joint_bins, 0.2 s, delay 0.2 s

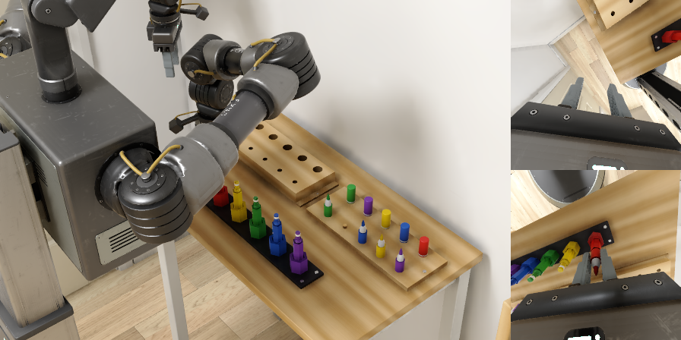R joints 100 -13 -106 98 -70 7 28, 395 78 115, -1 0 -100, 13 99 0, 18. L joints 124 48 -120 121 -75 17 117, 450 336 231, 1 0 -100, -68 -73 0, 45. Torso joints 716. Base. Camera -373 -1194 1316, 44 64 -64, 80 -59 -5

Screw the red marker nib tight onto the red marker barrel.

127 128 130 128 126 127 218 27 129 128 128 128 128 129 128 104 127 128 128 128
